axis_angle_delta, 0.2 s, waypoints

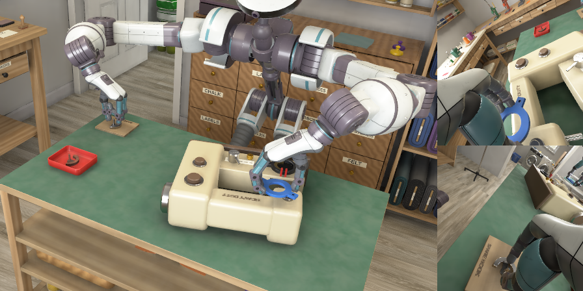R 605 -361 39, 0 0 -100, 9 100 0, 9, tips 21 38 153, 24 79 155, 9 54 93. L 874 312 167, 0 -1 -100, -51 86 -1, 65, tips 21 -12 153, 34 -97 155, 9 -97 155. Base. Camera 1873 537 874, -80 -31 -52, -41 91 8

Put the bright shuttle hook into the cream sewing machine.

right position: 0.0 0.0 0.1; gripper: 0.2; thumb: 0.0 0.5 0.0; index: 0.0 -0.6 0.0; middle: 0.0 0.0 0.0
left position: -0.1 -0.1 0.0; gripper: 5.0; thumb: 0.0 -1.2 0.0; index: -0.1 0.6 0.0; middle: 0.0 0.6 -0.1
base: 0.0 0.0 0.0
